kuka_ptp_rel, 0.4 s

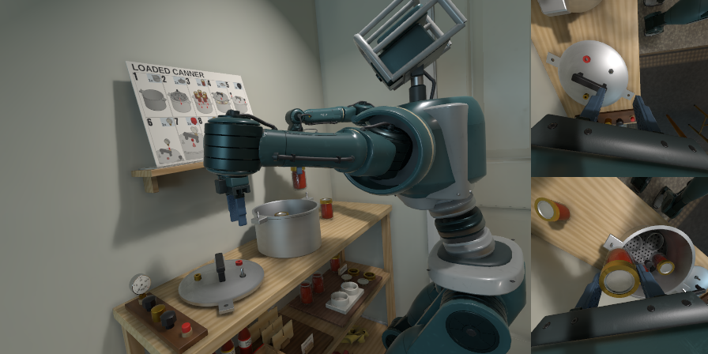R joints 114 26 -100 88 -70 89 -166, 487 -87 269, 4 3 -100, -72 69 0, 58. L joints 116 70 -108 114 -80 93 -68, 395 329 202, -2 1 -100, -94 35 2, 50. Torso joints 374. Base. Camera -151 789 397, 68 -73 -13, -74 -67 -12

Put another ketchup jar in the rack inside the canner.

R: PTP_REL {A1 -5.35, A2 -3.74, A3 -0.81, A4 6.02, A5 -4.47, A6 -6.04, A7 2.07}
R: GRIP(47.9)
L: PTP_REL {A1 0.01, A2 -0.04, A3 0.01, A4 0.02, A5 0.01, A6 0.01, A7 0.06}
